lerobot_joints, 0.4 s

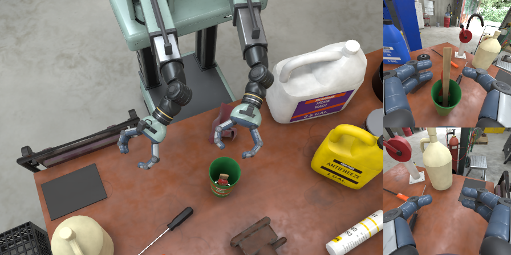R joints 8 97 89 -54 -65 158, 644 -437 241, 38 -79 -47, -91 -42 -3, 52, tips 0 -35 132, 12 33 133, -12 34 133. L joints -17 96 142 54 -33 37, 755 -158 289, 70 -68 -24, -69 -72 4, 53, tips 0 36 132, 12 -34 133, -12 -34 134. Torso joints 681. Camera 1124 -434 1362, -41 16 -90, 38 93 0
{"right_j1.pos": 8.2, "right_j2.pos": 97.4, "right_j3.pos": 88.9, "right_j4.pos": -54.1, "right_j5.pos": -64.6, "right_j6.pos": 157.5, "right_grip.pos": 41, "right_thumb_x.pos": 0.0, "right_thumb_y.pos": -35.3, "right_thumb_z.pos": 131.9, "right_index_x.pos": 11.5, "right_index_y.pos": 33.5, "right_index_z.pos": 132.5, "right_middle_x.pos": -11.5, "right_middle_y.pos": 34.1, "right_middle_z.pos": 133.2, "left_j1.pos": -16.9, "left_j2.pos": 95.8, "left_j3.pos": 142.0, "left_j4.pos": 53.8, "left_j5.pos": -33.4, "left_j6.pos": 36.6, "left_grip.pos": 42, "left_thumb_x.pos": 0.0, "left_thumb_y.pos": 35.9, "left_thumb_z.pos": 132.4, "left_index_x.pos": 11.5, "left_index_y.pos": -34.0, "left_index_z.pos": 133.4, "left_middle_x.pos": -11.5, "left_middle_y.pos": -33.9, "left_middle_z.pos": 133.9, "t1.pos": 681.2}

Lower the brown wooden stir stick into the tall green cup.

{"right_j1.pos": 8.2, "right_j2.pos": 97.4, "right_j3.pos": 89.0, "right_j4.pos": -54.1, "right_j5.pos": -64.6, "right_j6.pos": 157.5, "right_grip.pos": 41, "right_thumb_x.pos": 0.0, "right_thumb_y.pos": -35.1, "right_thumb_z.pos": 131.9, "right_index_x.pos": 11.5, "right_index_y.pos": 34.1, "right_index_z.pos": 132.5, "right_middle_x.pos": -11.5, "right_middle_y.pos": 34.4, "right_middle_z.pos": 133.6, "left_j1.pos": -13.3, "left_j2.pos": 102.8, "left_j3.pos": 91.3, "left_j4.pos": 50.0, "left_j5.pos": -40.7, "left_j6.pos": 42.1, "left_grip.pos": 42, "left_thumb_x.pos": 0.0, "left_thumb_y.pos": 36.6, "left_thumb_z.pos": 132.9, "left_index_x.pos": 11.5, "left_index_y.pos": -34.4, "left_index_z.pos": 133.5, "left_middle_x.pos": -11.5, "left_middle_y.pos": -34.2, "left_middle_z.pos": 133.9, "t1.pos": 681.2}
